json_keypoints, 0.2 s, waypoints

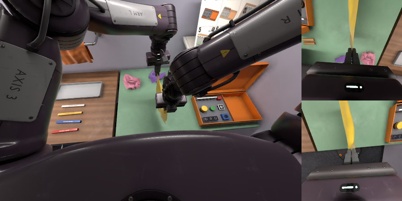R 303 -100 275, 10 0 -100, -3 -100 0, 2. L 519 -84 276, -10 0 -100, -7 100 0, 2. Base. Head -6 62. Camera 120 -8 709, 47 -5 -88, -10 -99 0
{"right": {"points": [291.2, -99.6, 394.2, 303.3, -89.1, 274.8, 302.7, -111.0, 274.8]}, "left": {"points": [530.6, -83.6, 395.1, 518.4, -73.1, 275.6, 519.9, -94.8, 275.6]}, "base": [0.0, 0.0, 0.000], "head": [-0.101, 1.079]}

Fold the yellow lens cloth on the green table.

{"right": {"points": [291.2, -99.7, 394.2, 303.3, -90.2, 274.8, 302.7, -110.2, 274.8]}, "left": {"points": [530.6, -83.6, 395.1, 518.5, -73.9, 275.6, 519.9, -93.9, 275.6]}, "base": [0.2, -0.2, 0.000]}
